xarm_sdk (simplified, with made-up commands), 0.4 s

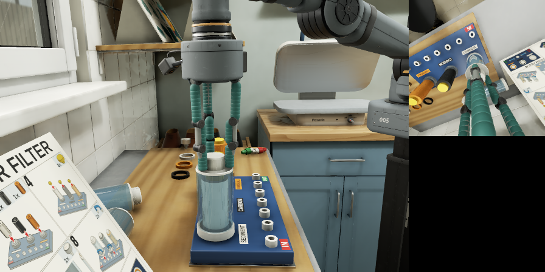R 691 0 1028, 0 0 -100, 29 96 0, 38. Base. Camera 982 476 1207, -48 -84 -24, -86 50 -3
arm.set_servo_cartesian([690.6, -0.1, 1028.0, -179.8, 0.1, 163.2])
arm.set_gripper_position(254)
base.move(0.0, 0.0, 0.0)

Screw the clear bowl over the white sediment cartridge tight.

arm.set_servo_cartesian([690.4, 0.6, 1028.0, -179.8, 0.1, 164.8])
arm.set_gripper_position(329)
